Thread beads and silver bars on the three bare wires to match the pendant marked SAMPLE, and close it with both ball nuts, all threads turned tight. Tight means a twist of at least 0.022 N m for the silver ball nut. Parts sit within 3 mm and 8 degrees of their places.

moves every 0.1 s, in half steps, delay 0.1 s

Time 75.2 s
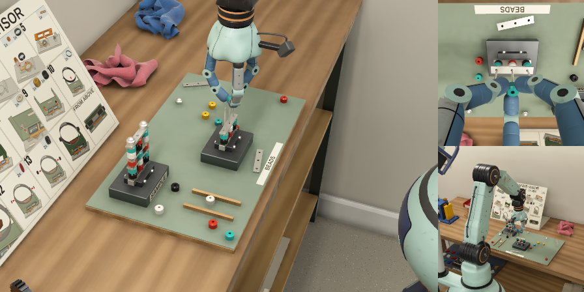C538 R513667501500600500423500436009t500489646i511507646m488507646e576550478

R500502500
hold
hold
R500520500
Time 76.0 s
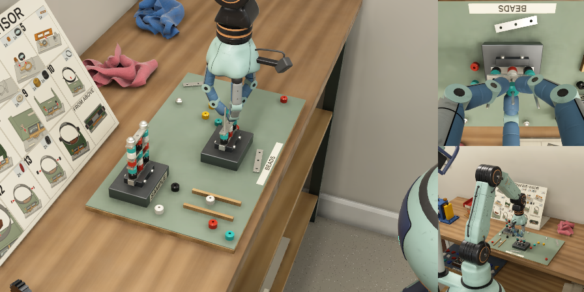C538 R513676501501600500423500436009t500489646i511507646m488507646e572552479

hold
hold
hold
Rt500505497i492495495m509495495
Rt500502499i497498498m503498498
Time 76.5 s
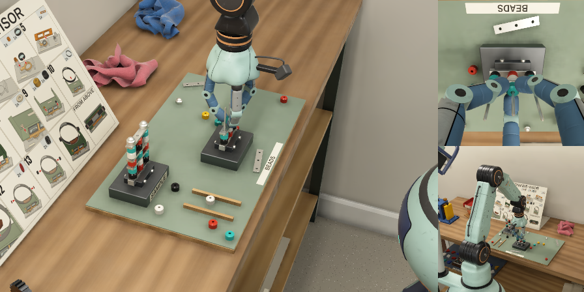C538 R513678501500600500423500436009t500489646i511507646m488507646e570553480

Rt500499500i501501500m499500500
Rt500497500i503502500m497501500
Rt500495500i504502500m496502500
Rt500490500i507503500m493504500
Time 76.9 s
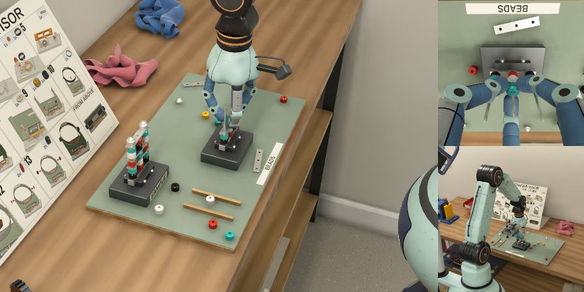C538 R513678501500600500423500436013t500488646i513508646m486508647e570553480

Rt500492500i505502500m495503500
Rm498501500
Rt500499500
hold
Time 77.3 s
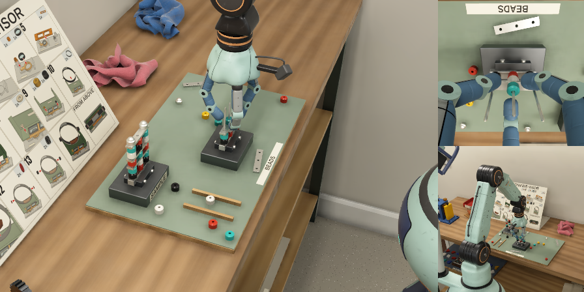C538 R513678501500600500423500436027t500478646i519511646m481511646e570553480

R500496500
R500478500
R498456499
R500438500
R505430505
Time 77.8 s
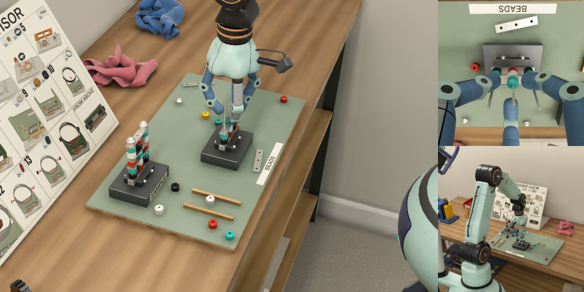C538 R513673501500600500423500436027t500479646i519511646m481511646e573552479

R522452533
R541482563
R554510577500504500500
R557528580500508500500
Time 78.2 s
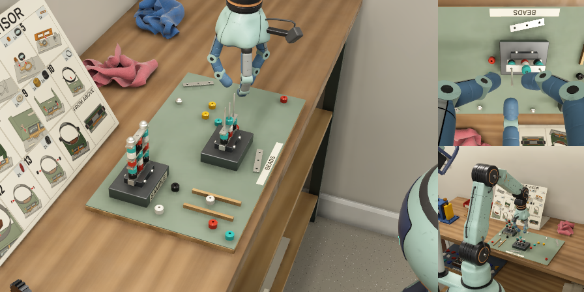C538 R518663508500600500423500436027t500479646i519511646m481511646e581548479

R555538579500508500500
R553544579501508498500
R551548578502508499500
R550554574502508501500
